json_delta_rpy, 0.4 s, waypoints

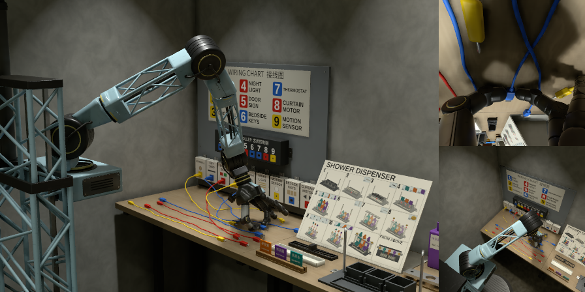R 669 -294 6, 11 -41 -90, 99 6 9, 14, tips 0 -21 156, 30 122 159, 0 16 159, -30 122 158. Base. Camera -885 -1632 700, 69 70 -18, 71 -70 0

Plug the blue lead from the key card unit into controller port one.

{"arm": {"position": {"x": 0.6, "y": 0.7, "z": -1.9}, "rotation": {"roll": 0.0, "pitch": -0.3, "yaw": 0.0}, "grip": 0.00, "thumb": {"thumb_x": 0.0, "thumb_y": 2.0, "thumb_z": 0.6}, "index": {"index_x": 0.0, "index_y": -10.2, "index_z": 8.1}, "middle": {"middle_x": 0.0, "middle_y": -3.0, "middle_z": -1.7}, "ring": {"ring_x": 0.0, "ring_y": -12.5, "ring_z": 9.5}}}
